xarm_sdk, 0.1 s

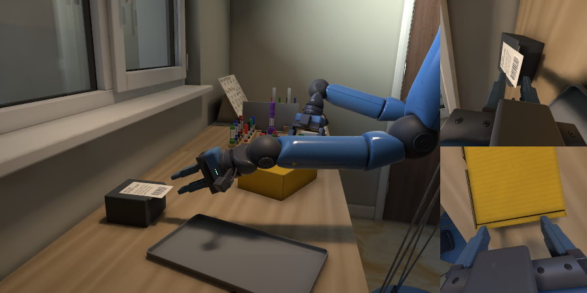R 495 -14 87, 6 46 -89, 99 -13 0, 89. L 632 484 104, 87 27 -42, -40 -12 -91, 28. Base. Camera 142 1095 414, 51 -82 -27, -85 -53 1
right.set_servo_cartesian([494.9, -13.6, 87.3, 180.0, -27.3, 82.8])
right.set_gripper_position(807)
left.set_servo_cartesian([631.7, 484.2, 104.1, -114.9, 0.0, -72.9])
left.set_gripper_position(253)
base.move(0.0, 0.0, 0.0)

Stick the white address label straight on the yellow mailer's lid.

right.set_servo_cartesian([494.7, -13.0, 80.5, 180.3, -26.5, 82.7])
right.set_gripper_position(813)
left.set_servo_cartesian([633.8, 483.3, 102.8, -115.0, 0.0, -72.9])
